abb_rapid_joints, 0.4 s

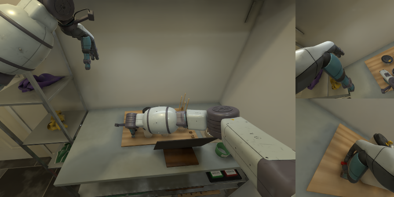R joints 78 22 -98 87 37 -72 91, 709 22 15, -11 1 -99, 97 -20 -11, 5, tips 25 39 133, 27 73 136, 8 56 81. L joints 90 39 -47 100 56 -103 43, 743 196 561, 0 0 -100, -100 0 0, 119, tips 22 14 152, 30 -130 154, 6 -130 154. Torso joints 552. Base. Camera 138 -10 748, 81 -10 -58, -12 -99 0
T_ROB_R: MoveAbsJ [78.3,22.3,-97.8,87.5,36.8,-71.8,90.7], vmax, fine, tool0;
T_ROB_R: g_MoveTo 4.9;
T_ROB_R: Set_thumb [24.7,39.0,133.5];
T_ROB_R: Set_index [26.8,72.7,135.7];
T_ROB_R: Set_middle [8.4,55.7,80.5];
T_ROB_L: MoveAbsJ [90.1,38.9,-46.5,100.0,55.9,-103.1,42.9], vmax, fine, tool0;
T_ROB_L: g_MoveTo 119.0;
T_ROB_L: Set_thumb [21.5,13.6,151.9];
T_ROB_L: Set_index [29.9,-129.6,153.6];
T_ROB_L: Set_middle [5.8,-130.1,154.5];
Set_torso [551.8];
Set_base [0.0,0.0,0.0];

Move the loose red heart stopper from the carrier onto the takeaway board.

T_ROB_R: MoveAbsJ [78.6,22.2,-98.5,87.2,37.0,-71.3,91.1], vmax, fine, tool0;
T_ROB_R: g_MoveTo 0.0;
T_ROB_R: Set_thumb [25.1,42.1,132.6];
T_ROB_R: Set_index [27.2,68.8,133.7];
T_ROB_R: Set_middle [8.4,55.8,80.4];
Set_base [0.1,0.0,0.0];
